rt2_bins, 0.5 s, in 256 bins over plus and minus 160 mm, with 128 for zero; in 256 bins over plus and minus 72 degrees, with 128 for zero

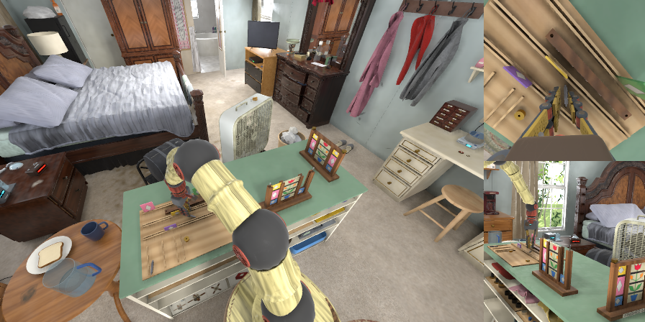R 647 35 58, 0 0 -100, 54 -84 0, 17. Base. Camera 44 141 953, 56 -45 -69, -63 -78 0

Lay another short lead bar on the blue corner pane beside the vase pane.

0 128 127 127 128 128 128 222 128 128 128
